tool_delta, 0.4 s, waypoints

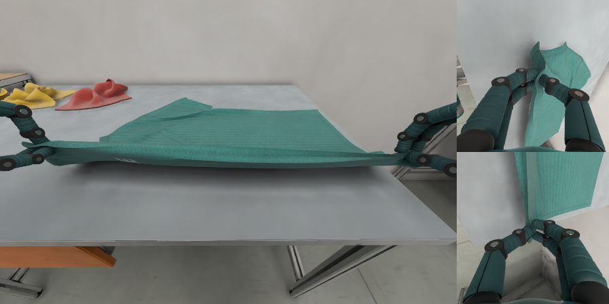R 308 161 193, -2 87 50, 0 -50 87, 0, tips 0 -8 144, 12 6 145, -12 5 146. L -312 158 189, 0 87 50, -1 -50 87, 0, tips 0 16 143, 12 1 144, -12 2 144. Base. Head 0 40. Camera 406, 0 64 76, 100 0 0

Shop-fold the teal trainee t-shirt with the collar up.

R500463509507500500500t500524485i500482491m500480489 L501464508507501499500t500479490i500516491m500516490 B500500500 E500500
